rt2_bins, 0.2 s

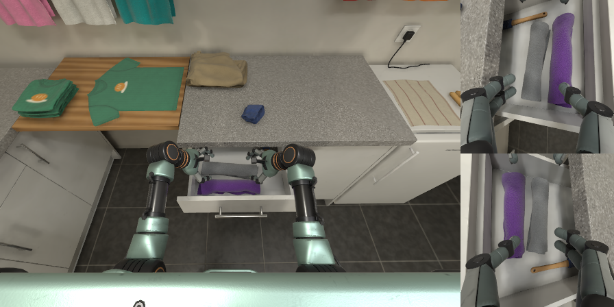R 519 -82 143, 33 48 -81, 92 1 39, 55, tips 0 -36 146, 12 35 147, -12 36 147. L 526 83 139, 31 -46 -83, -94 0 -35, 70, tips 0 44 146, 12 -42 147, -12 -42 146. Base. Head 0 56. Camera 124 0 829, 56 0 -83, 0 -100 0

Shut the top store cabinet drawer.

0 114 121 138 125 121 126 162 128 130 128 128 126 128 128 126 128 123 132 140 130 125 128 113 128 128 128 128 128 128 128 128 128 128 128 128 128 128
